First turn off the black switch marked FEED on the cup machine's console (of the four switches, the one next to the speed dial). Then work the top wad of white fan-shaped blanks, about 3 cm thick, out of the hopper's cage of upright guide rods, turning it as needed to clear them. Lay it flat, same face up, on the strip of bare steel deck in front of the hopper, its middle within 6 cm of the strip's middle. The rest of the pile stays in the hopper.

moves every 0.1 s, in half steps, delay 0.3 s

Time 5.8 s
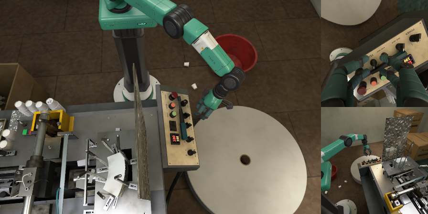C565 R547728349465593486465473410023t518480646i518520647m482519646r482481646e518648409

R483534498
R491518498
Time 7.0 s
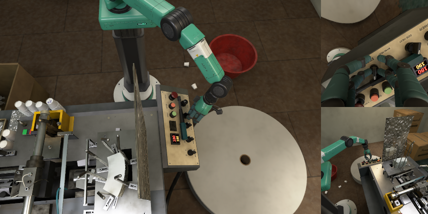C565 R541740348465593486465473410011t518486646i518513647m482513647r482487647e516648407

Rt500505500i500495500m500500499r500499500
Rt500505500m500500499
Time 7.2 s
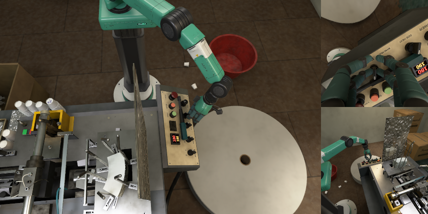C565 R541740348465593486465473410005t518488646i518510647m482511647r482489647e516648407

R498502501500498500500t500502499i500496498m500494498r500505498
R501502504505486503500t500510494i500483490m500480491r500519491
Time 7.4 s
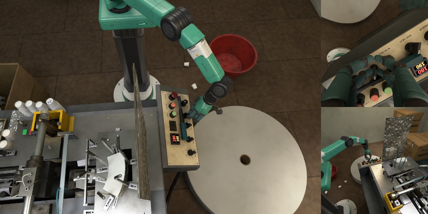C565 R541740348465593486465473410000t518491647i518507647m482510647r482488647e516648407

R502500506512472505500t500505497i500490495m500488496r500511496
R502502508514466505500t500501499i500496498m500494498r500505498
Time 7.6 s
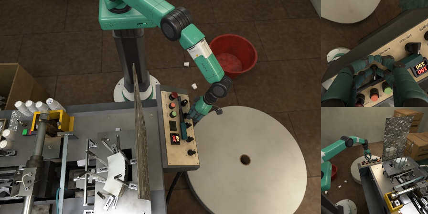C565 R541740348465593486465473410000t518493647i518506647m482511647r482488647e516648407

R503500510514464505500i500497499
R503500510514464505500t500501499
